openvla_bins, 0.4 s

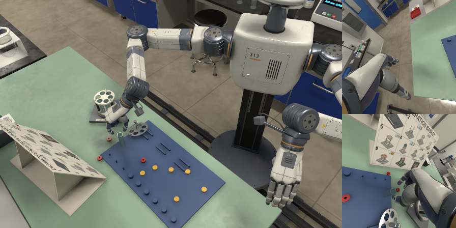R -220 69 1162, 1 68 73, -95 23 -21, 20, tips 15 22 124, 15 71 125, 7 43 74, -10 40 67, -21 39 60. L 308 212 838, 6 67 74, 36 -70 61, 96, tips 15 12 123, 21 -106 124, 4 -106 125, -13 -107 122, -28 -104 102. Base. Camera 1008, -6 -67 -74

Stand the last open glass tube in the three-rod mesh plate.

130 136 138 128 128 128 56 128 128 128 128 128 128 128 128 128 128 128 128 128 128 128 128 128 128 128 128 128 255 128 128 128 128 128 128 128 128 128 128 128 128 128 128 128 128 128 128
